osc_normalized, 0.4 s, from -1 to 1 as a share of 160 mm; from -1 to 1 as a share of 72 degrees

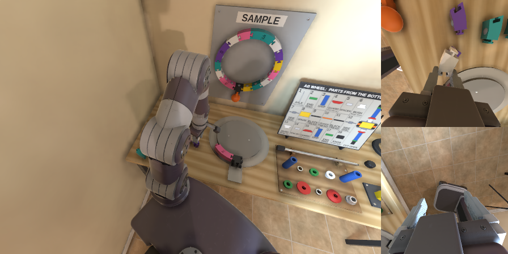R 197 -383 835, 0 0 -100, -90 -43 0, 94. L 341 285 820, 0 1 -100, 100 9 0, 32. Base. Head 40 54. Camera -3 47 1496, 45 38 -81, 64 -77 0

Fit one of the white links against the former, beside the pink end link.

[0.000, 0.000, 0.000, 0.000, 0.000, 0.000, -1.00, 0.319, -0.392, -0.043, 0.002, -0.004, -0.329, 1.00, 0.000, 0.000, 0.000, 0.000, 0.000]
